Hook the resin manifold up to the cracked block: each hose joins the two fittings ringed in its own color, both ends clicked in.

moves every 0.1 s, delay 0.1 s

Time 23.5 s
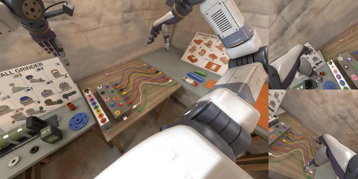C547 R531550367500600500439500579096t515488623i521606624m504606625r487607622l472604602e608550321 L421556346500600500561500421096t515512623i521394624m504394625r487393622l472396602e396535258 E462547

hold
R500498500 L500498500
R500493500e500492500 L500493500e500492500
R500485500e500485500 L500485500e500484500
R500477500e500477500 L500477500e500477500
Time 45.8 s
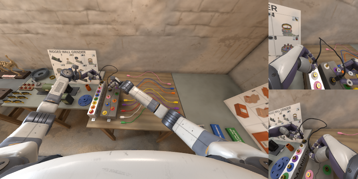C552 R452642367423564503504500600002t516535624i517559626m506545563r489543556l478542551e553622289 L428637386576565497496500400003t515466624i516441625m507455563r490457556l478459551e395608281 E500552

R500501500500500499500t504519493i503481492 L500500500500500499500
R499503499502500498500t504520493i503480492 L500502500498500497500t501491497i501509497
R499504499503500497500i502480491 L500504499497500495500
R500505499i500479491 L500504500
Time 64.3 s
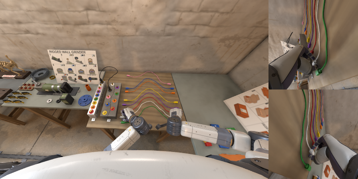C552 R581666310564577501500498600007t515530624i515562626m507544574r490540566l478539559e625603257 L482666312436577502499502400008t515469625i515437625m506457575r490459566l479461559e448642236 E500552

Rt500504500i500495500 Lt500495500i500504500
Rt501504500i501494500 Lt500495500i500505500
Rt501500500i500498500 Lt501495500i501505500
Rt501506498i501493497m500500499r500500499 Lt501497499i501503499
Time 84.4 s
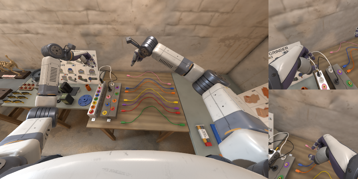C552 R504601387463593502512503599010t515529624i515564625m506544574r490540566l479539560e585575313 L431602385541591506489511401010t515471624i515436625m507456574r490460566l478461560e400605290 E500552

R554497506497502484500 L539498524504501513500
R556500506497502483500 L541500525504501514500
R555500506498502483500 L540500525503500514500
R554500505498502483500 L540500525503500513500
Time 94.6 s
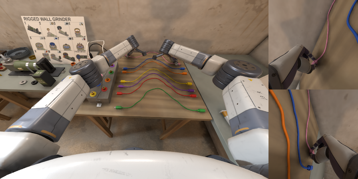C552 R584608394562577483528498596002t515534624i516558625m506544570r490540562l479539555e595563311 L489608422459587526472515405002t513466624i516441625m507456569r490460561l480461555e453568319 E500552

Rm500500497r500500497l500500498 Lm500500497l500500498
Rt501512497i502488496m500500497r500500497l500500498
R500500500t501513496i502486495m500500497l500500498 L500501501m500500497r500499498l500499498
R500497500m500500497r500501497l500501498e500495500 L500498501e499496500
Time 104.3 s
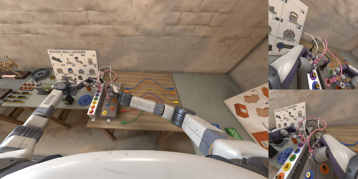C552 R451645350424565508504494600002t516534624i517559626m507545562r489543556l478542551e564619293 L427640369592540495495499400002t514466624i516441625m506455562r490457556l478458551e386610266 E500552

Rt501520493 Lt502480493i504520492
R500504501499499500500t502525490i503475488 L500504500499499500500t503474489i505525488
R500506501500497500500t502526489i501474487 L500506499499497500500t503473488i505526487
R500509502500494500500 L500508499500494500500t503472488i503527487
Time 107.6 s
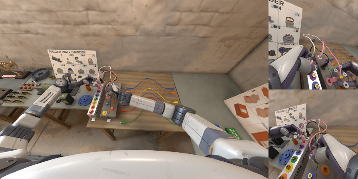C552 R451642349424565507505494600008t515530625i516563626m507545570r490540563l478540556e565617294 L428637368583555496496499400008t515470624i515437626m506457572r490461564l479461559e381605264 E500552

Rt499506500i500494500m499499504r500500502l501499503 Lt500495500i501506500r500499502
R500501500 L500501500
Rt500506500i501493500 Li501506500
Rt500506500i501493500 Lt500496500i500506500
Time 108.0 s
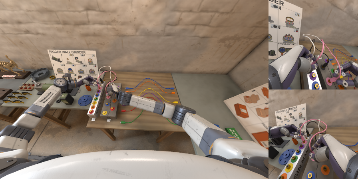C552 R451642349424565507505494600000t515536625i516557626m506544574r490540566l479539559e565617294 L428637368584555496496499400000t515465624i516443626m506457574r490460566l479461559e381605265 E500552

Rt500506499i501493499 Lt500496500i500506500
Rt500503498i500496498 Li500506499
Rt501510497i502489497m500500498r500500498l500501499 Lt500498499
Rt501514496i502485495m501500497r500500497l501500497 Lt500491498i502510497m500500498r500500498l500500499
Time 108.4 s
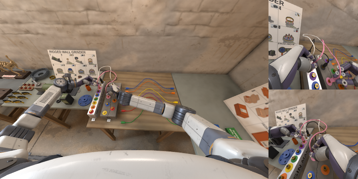C552 R451642349424565507505494600000t515537625i516555626m506544574r490540566l479539559e565617294 L428637368584555496496499400000t515465625i516446626m506457574r490460566l479461559e381605265 E500552

Lt501487496i503513495m500500497r500500497l501500497
Rm500500497r500500497l501500497 L500501500m500500497
R500501500m500500497r500500497l501500497 Li502513495m500500497r500500497
Rm500500497 Lm500500497r500500497l501500497
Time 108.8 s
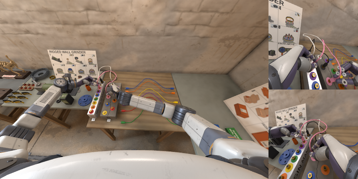C552 R451642349424565507505494600000t515538625i516555626m506544570r490540562l479539556e565617294 L428637368584555496496499400000t516463625i518446626m506457571r490460563l479461557e381605265 E500552

Rm500500497r500500497l500500498 Lm500500497
R500503501 L500502500m500500497r500500497
R500504501m500500497r500501497l500501498 L500504501m500500497r500500497l500500498
R501507501 L499507501
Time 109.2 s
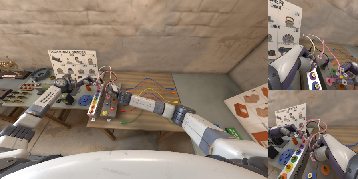C552 R451642350424565507504494600000t515538625i516555626m506544567r490540559l479539553e565617294 L428638368584555496496499400000t516463625i518446626m506457567r491460559l480461554e381605265 E500552

R501510501m500500497r500501498 L499510500m500500497r499499498l500499498
R501513502m500500497r500501498l500501499 L499513500
R501515502 L499515500
R500515502 L499515501m500499498r500499499l500499499
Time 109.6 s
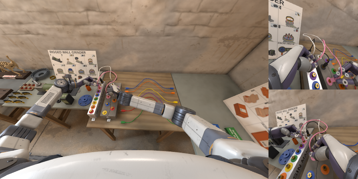C551 R450644350423564508504493600000t517537625i516554626m506544563r490541557l478541552e564618294 L427639369584554497496500400000t519464625i518446626m506457564r490460558l479460552e382606266 E500552

R500515503m500501499r500501499l500501499 L498515501
hold
Lm500499500r500499499l500499499
hold
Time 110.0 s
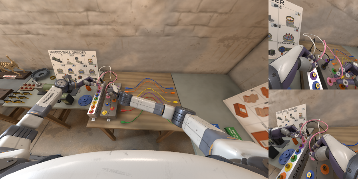C551 R450644350423563508504493600000t518537625i516554626m506545562r490542556l478542551e564619294 L427639370584554497496500400000t519464625i518446626m506455563r490458556l478458551e382607267 E500552

hold
R500515503 L499514501r499498499
R500515504 L498515501
R500517504 L498517501
R500518504 L498519501
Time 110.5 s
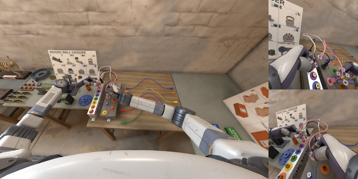C551 R450644351423563508504493600000t518537625i516554626m506545562r490542556l478542551e564619294 L426639370584554497496501400000t520464625i518446626m506455563r490457556l478458551e382607267 E500552

R499519503 L498520501
L498520500
hold
R500516502
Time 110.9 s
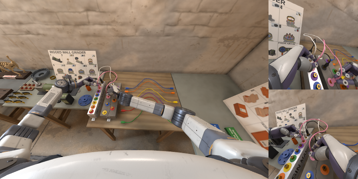C551 R450645351423563508504492600000t519538625i516555626m506545562r490542556l478542551e563619294 L426640370584553497496501400000t521463625i518446626m506455563r490457556l478458551e383607267 E500552

hold
hold
R500511502 L500521498
R500507502 L500523498
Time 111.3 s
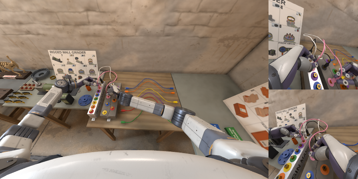C551 R450645351423564508504493600000t518538625i516555627m506545562r490542556l478542551e564619294 L426640370584554497496501400000t521463625i518446626m506455563r489457556l478458551e383607267 E500552

R499504502
R499501502 L500520498
R499500502
R499500502r499501500
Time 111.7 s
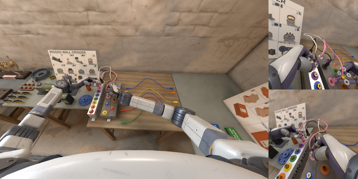C551 R451644351424565508505494600000t517538625i516556627m506545562r490542556l478542551e564618294 L426640370585553497496501400000t521464625i519447626m506455563r489457556l478458551e383608267 E500552

R500500502t499508497i502491497m500500502r500500501l500499501
Rt498498499i500501499m500499506r500499506l501498506
R501501502t498492499i499508499m500497508l501498505
Rt498491499i499508498m500499508r500498508l500499504
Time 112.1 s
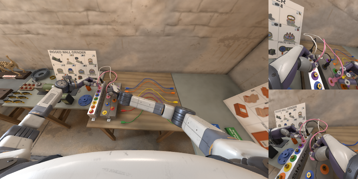C551 R451644350424565508505494600002t515534624i516560626m506543569r490541561l479539556e564618294 L426641370585553497496501400000t521464625i519447626m506455563r489457556l478458551e383608267 E500552

Rt499492500i499508499r500499505l500500502
Rt500496500i500504500m500501503r500499503l500500502
Ri500501500m500500502r500500502
Rr500500501l500500502
hold
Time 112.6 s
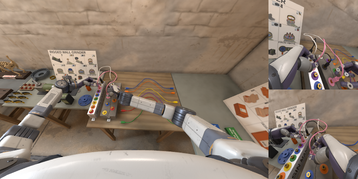C551 R451644350424565507505494600010t515529624i515565625m507544574r490540566l478539558e564618294 L426641370585553497496501400000t521464625i519447626m506455563r489457556l478458551e383608267 E500552

R497503505e499497504
R497504506l501500501
hold
R498503503
hold
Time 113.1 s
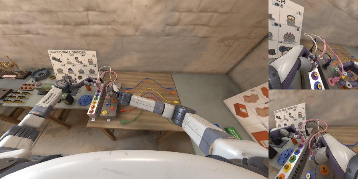C551 R451644351424565508505494600010t515529624i515565625m507543574r490540566l479539559e564617295 L426640370585553497496501400000t521464625i519447626m506455563r489457556l478458551e383608267 E500552

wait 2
L501515498t496485495i501516494e498498499
L501510498t496484495
L501505499t496484494i500517493
L502501499
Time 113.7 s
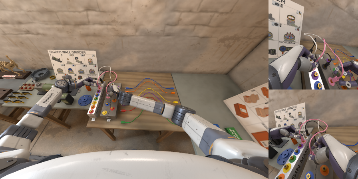C552 R451644351424565507505494600010t515529624i515565625m507543574r490540566l479539559e564617294 L427640369584554496496500400000t520463625i518446626m506455563r489457556l478458551e382606266 E500552

L501500499
hold
L499502499t499490496i502510496m500500502r500501502l500501501
L498501499t498500499i500498499m500501503r500502506l501502505
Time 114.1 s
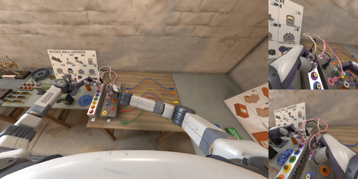C552 R451644351424565507505494600010t515529624i515565625m507543574r490540566l479539559e564617294 L427639369584555496496499400000t517463625i516446626m506455563r490457556l478458551e382605265 E500552

R503498500503500500500 L494499500t498507500i499490500m500501509r500501506l501503506
R508494499507500500500 L489495500t498508500i499490499m500501506r500502508l501501505
R516487497512500499500 L483486501t498508500i498489499m500500503
R522480495515500498500 L481476501500500502500t499503500i499496500m500500502l500500502
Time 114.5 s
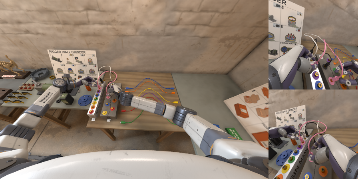C552 R455641350425564515504483598010t515529624i515565625m507543574r490540566l479539559e568619292 L422636369583555496496499400011t515471624i515435625m506456570r490460565l479461557e381604265 E500552

R530475494515502494500 L484462501501500507500m500500502l500500502
R534474493514503490500e527493500 L490453500503500512500
R536476493512504487500e526489504 L498453499505500515500m500500502l501500502
R536480493510505485500e524488504 L503460498507500517500i500501500m500500502
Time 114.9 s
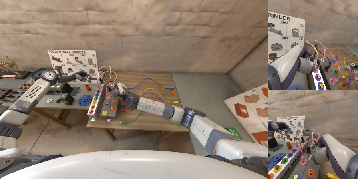C552 R467632348434569528505466594010t515529624i515565625m507543574r490540566l479539559e578617291 L418621369575566498496502400011t515471624i515435626m506456573r490460566l478461559e374594264 E500552

R540483492507507485500e524489501 L508463496509499518500
R545485491506507485500e527487500 L512465494510499518500
R550487490503507485500e531486498 L518469491510499517500
R553489491500507485500e532484497 L523476489509498517500
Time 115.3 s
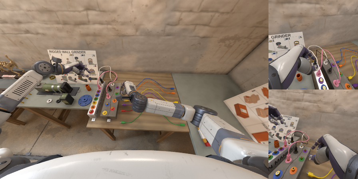C552 R488625345454579540505457590010t515529624i515565625m507543574r490540566l479539559e589612291 L423607367554583510495515401010t515471624i515435626m506456574r490460566l479461560e369584261 E500552

R555492491499507485500e533483495 L528484486509497517500
R555496491498507485500e533483493 L532491485509497517500
R555499491498507486500e533484490 L535497483509497517500
R556499492498507486500e533483488 L538499482509496517500
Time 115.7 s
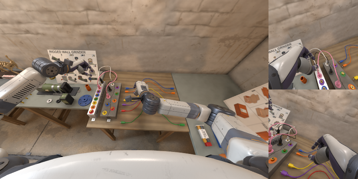C552 R511624341475587542506458590010t515529624i515565625m507543574r490540566l479539559e603605288 L435603360533592523494526404010t515471624i515435626m506456574r490460566l479461560e368581261 E500552

R555501492498507485500e531483486 L539500481509496517500
R555501492499507485500e529482485 L539499482510495516500
R555504491499508485500e529482483 L538500482509495516500
R555507491498508486500e529483480 L538501482508494516500
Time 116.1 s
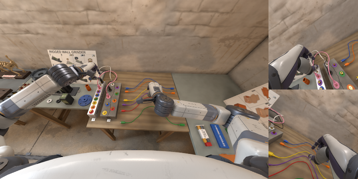C552 R534624337497591542506458590010t515529624i515565625m507543574r490540566l479539559e615598281 L450603353510593536494537407010t515471624i515435626m506456574r490460566l479461560e374590268 E500552

R553511491498507486500e527483478 L538500483506494516500
R553515492497507486500 L538501483504494516500
R553518492496507485500 L538502483502494517500
R552520493493507486500 L538504484500494517500
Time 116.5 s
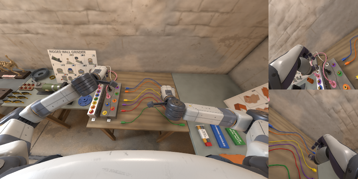C552 R553629334516591539507460591010t515529624i515565625m507543574r490540566l479539559e625592272 L462603347490591541493541409010t515471624i515435626m506456574r490460566l479461560e390600284 E500552

R549523494491506485500 L538511484497494517500
R544524495490506485500e511489489 L537520485495494517500
R533521496491505487500e505493497 L531525488494495515500e559535507
R524517497492504489500 L522528492494496512500e561557478
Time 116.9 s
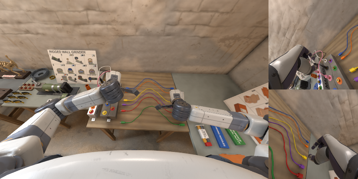C552 R571638331536590525508470595010t515529624i515565625m507543574r490540566l479539559e629588267 L475609341467587536492535407010t515471624i515435626m506456574r490460566l479461560e412607295 E500552

R518516497493503490500 L516531492493496510500e556558465
R517517498492503489500 L514538493492496513500e544540470
R517521499491504487500 L516546494492497515500e533524479
R514526500489504485500 L515555496490497516500e524517484
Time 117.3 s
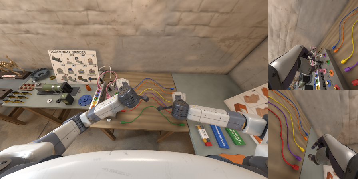C552 R579645330550585513508480598010t515529624i515565625m507543574r490540566l479539559e628589269 L481624338451584524492523403010t515471624i515435626m506456574r490460566l479461560e431625284 E500552

R509527501489503486500 L511558499490498515500
R503524501489502489500 L505556500490499511500
R500520501491501493500 L501551500491500507500
R499515500493500497500 L500542500492500503500
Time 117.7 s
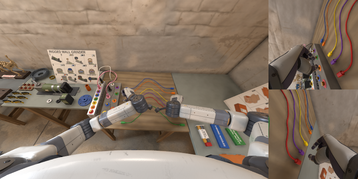C552 R582655330564577499509494599010t515529624i515565625m507543574r490540566l479539559e623594274 L484648337436576511491507401010t515471624i515435626m506456574r490460566l479461560e437629279 E500552

R500512500495500499500 L500535500494500501500
R501509500497500500500 L501525500496500500500
R500507500 L501518500
R499504500 L500511500
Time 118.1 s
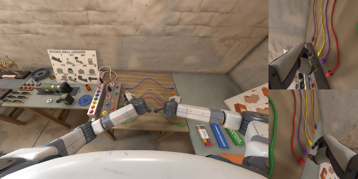C552 R582659330564577496509498600010t515529624i515565625m507543574r490540566l479539559e622596274 L484657337436576507491502400010t515471624i515435626m506456574r490460566l479461560e438631276 E500552

L499506500
hold
hold
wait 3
R501499499 L500500500
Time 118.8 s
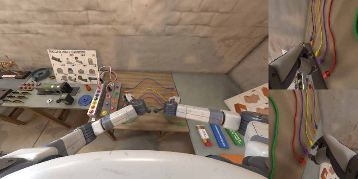C552 R582659330564577496509498600010t515529624i515565625m507543574r490540566l479539559e621596274 L484658337436577507491502400010t515471624i515435626m506456574r490460566l479461560e437631275 E500552

R502499498
R502499497
R500499498
hold
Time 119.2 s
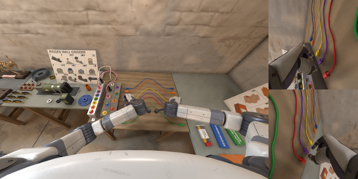C552 R583658329564577496509498600010t515529624i515565625m507543574r490540566l479539559e622596274 L484658337436577507491502400010t515471624i515435626m506456574r490460566l479461560e437631275 E500552

hold
hold
R500502501 L500502501e499498503
R501504501 L501504501
R501507501 L500507501
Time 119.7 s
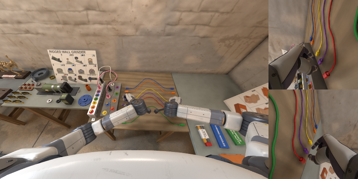C552 R582659329564577496509498600010t515529624i515565625m507543574r490540566l479539559e622596274 L484659337436577507491502400010t515471624i515435626m506456574r490460566l479461560e437631276 E500552

R500509501 L501509500
R500510501 L500510500
R500511500 L500511500
R500510500 L500510500
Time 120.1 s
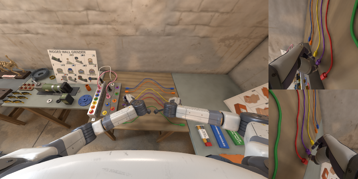C552 R583663329564577496509498600010t515529624i515565625m507543574r490540566l479539559e621598274 L484663337436577507491502400010t515471624i515435626m506456574r490460566l479461560e437631275 E500552

R500509500 L500509500
R500506500 L500506500
L500504500
R500501500
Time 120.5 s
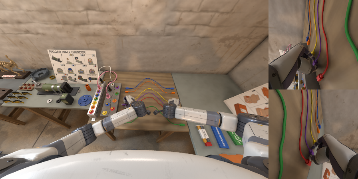C552 R583666329564577496509498600010t515529624i515565625m507543574r490540566l479539559e620599274 L484666337436577507491502400010t515471624i515435626m506456574r490460566l479461560e437632274 E500552

hold
Rt500504500i500497500 Lt501495500i501506500
hold
Rt500504500i500497500 Li501506500
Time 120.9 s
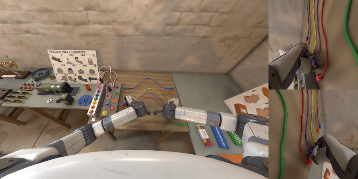C552 R583666329564577496509498600007t515531624i515563625m507543574r490540566l479539559e620599274 L484666337436577507491502400006t514469624i516439626m506456574r490460566l479461560e438632274 E500552

Rt500504500i500496500 Lt501495500i501507500
Rt500504500 Lt501498500i501504499
Rt500504500i500496500 Lt501493498i501509497m500500498r500500499l500500498
Rt501504499i501496499r500500499 Lt501487495i502514494m500500497r500500497
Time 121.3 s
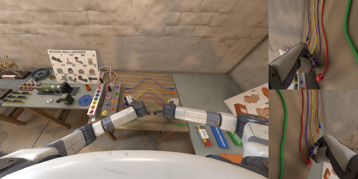C552 R583666329564577496509498600003t514533625i515561626m507543574r490540566l479539559e620599274 L484666337436577507491502400004t515467625i516442626m506456573r490460565l479461559e438632274 E500552

Rt502509497i502491497m500500497r500500497l500500498 Li502512495l501500497
Rt502514495i502487495 Lt501492498i501507498m500500497r500500497
Rm500500497r500500497l500500497 Lt501494498i501505498m500500497r500500497l501499497
Rt502514495i502487495m500500497r500500497 Lm500500497
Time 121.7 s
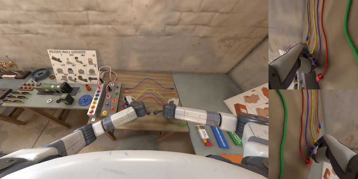C552 R583666329564577496509498600002t515535624i516559625m507544571r490540563l479540557e620599274 L484666337436577507491502400003t515467624i516442625m507456569r490460562l479460556e437632274 E500552

Rm500500497r500500497l501500498 Lm500500497r500500497l500500498
Rt501514496m500500497r500500497l501501498 Lm500500497r500499498l500500498
hold
R500495500t502517494i503484494m500500497r500500497l500500498 L500495500501501500500t501492498i501507498m500500497r500499498l500499498
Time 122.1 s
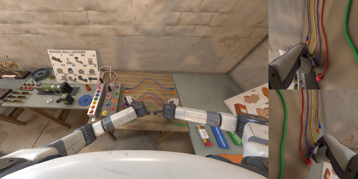C552 R583666329564577496509498600002t515535624i516559625m507544568r491540560l479540555e620599274 L484666337436577507491502400004t515467624i516441625m507456567r490459559l479460554e437632274 E500552

R500485500500499501500t502518494i503483494m500500497l500500498 L500485500503501499500i501508498r500499498
R501470500500499504500m500500497r500501497l500500498e512482498 L499470499505500495500m500499498
R501458500500500509500m500500497l500501498e518475494 L499457499505500491500m500499498r500499498l500499499
R500448500501500513500m500501498e522469490 L498448500505500487500
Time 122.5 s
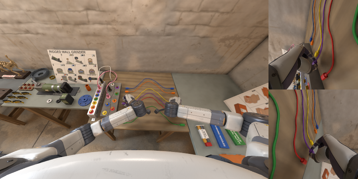C552 R583653329558582497509498600001t515535624i517560625m507544564r491541557l479541552e624593272 L484653337443581512491509401004t515467624i516442626m507455564r490458557l478459552e435631275 E500552

R497443501501500517500e523467486 L495443500504501484500
R492440504501500519500t503517494m500501499r499501499l500501499e519467488 L492441501504502482500t502490498i502510497r500499499
R485442507500499519500 L489443503504502481500t501492498i501508497l500500499
R478445510501499518500 L485446505504502482500t501490497i501510496
